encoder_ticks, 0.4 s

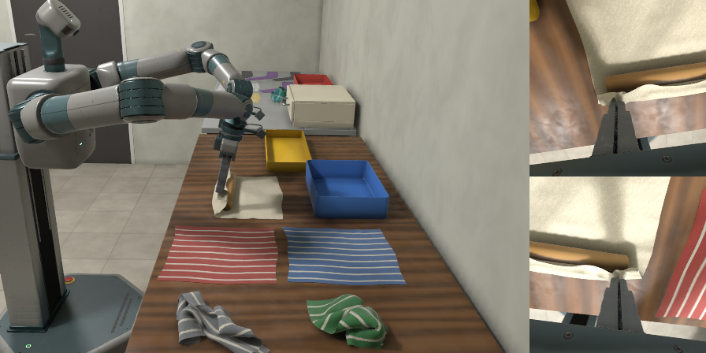R joints 111 34 -115 95 -65 83 54, 588 -205 72, -20 -1 -98, -1 -100 1, 2. L joints 105 15 -107 86 -64 83 65, 586 23 72, -21 1 -98, -2 -100 0, 2. Torso joints 570. Base. Camera 689 -1604 676, 2 93 -37, 100 -1 2
3306,2435,738,3132,1313,2990,2668,2,3245,2215,833,3032,1325,2997,2791,2,570,0,0,2048

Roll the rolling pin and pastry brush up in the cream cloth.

3302,2431,739,3120,1314,2993,2660,0,3241,2214,834,3019,1326,3000,2780,0,570,0,0,2048
